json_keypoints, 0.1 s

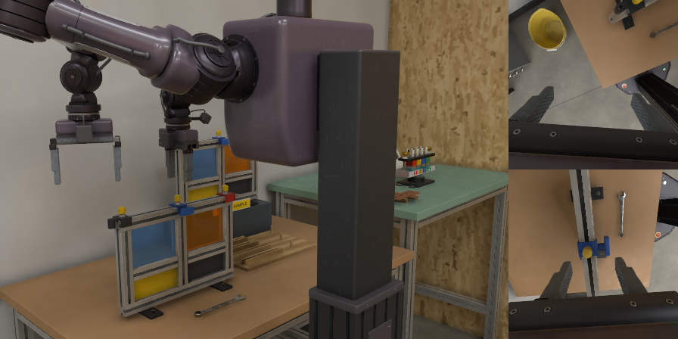R 448 2 1063, 0 0 -100, -100 0 0, 60. L 363 306 1115, 0 0 -100, -50 -87 0, 110. Base. Camera -686 857 1344, 70 -69 -19, -71 -71 -1
{"right": {"points": [448.8, 1.4, 1182.9, 488.5, 1.7, 1062.7, 408.1, 1.6, 1063.1]}, "left": {"points": [363.4, 305.5, 1235.2, 330.2, 249.3, 1115.3, 395.4, 361.8, 1115.0]}, "base": [0.0, 0.0, 0.000]}

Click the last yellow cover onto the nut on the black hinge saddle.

{"right": {"points": [425.0, 1.9, 1206.4, 464.4, 2.0, 1086.1, 384.1, 1.9, 1086.6]}, "left": {"points": [363.4, 305.6, 1235.4, 330.2, 249.4, 1115.5, 395.3, 361.9, 1115.3]}}
